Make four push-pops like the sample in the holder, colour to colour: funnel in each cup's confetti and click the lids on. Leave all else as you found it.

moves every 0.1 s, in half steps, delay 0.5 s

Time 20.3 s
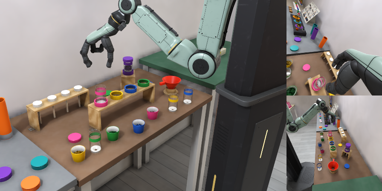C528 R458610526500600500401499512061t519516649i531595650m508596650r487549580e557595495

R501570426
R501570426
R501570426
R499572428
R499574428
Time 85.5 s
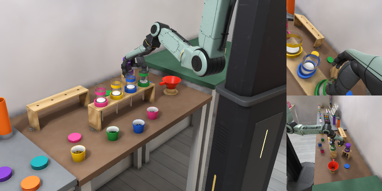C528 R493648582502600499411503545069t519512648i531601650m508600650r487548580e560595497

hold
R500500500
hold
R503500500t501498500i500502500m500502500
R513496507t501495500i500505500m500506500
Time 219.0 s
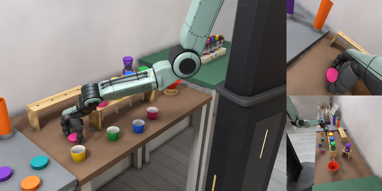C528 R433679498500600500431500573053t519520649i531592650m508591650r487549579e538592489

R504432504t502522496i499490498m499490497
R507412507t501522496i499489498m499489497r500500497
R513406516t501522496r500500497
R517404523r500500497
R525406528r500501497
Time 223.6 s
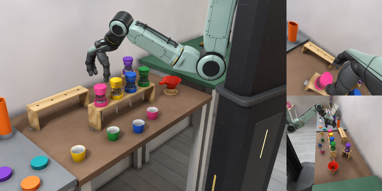C528 R458621526499600500431499573069t519512648i531599650m508600649r487549575e562595493

hold
hold
hold
hold
hold
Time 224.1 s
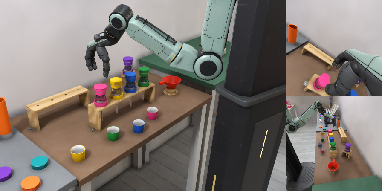C528 R458617526500600500431500573069t520512648i531600650m508600649r487548579e560595493

hold
hold
hold
hold
hold
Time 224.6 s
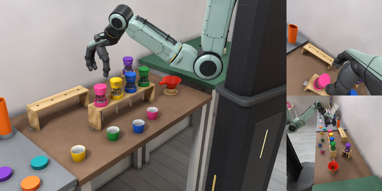C528 R458617526500600500431500573069t520512648i531600650m508600649r487548580e560595493

done
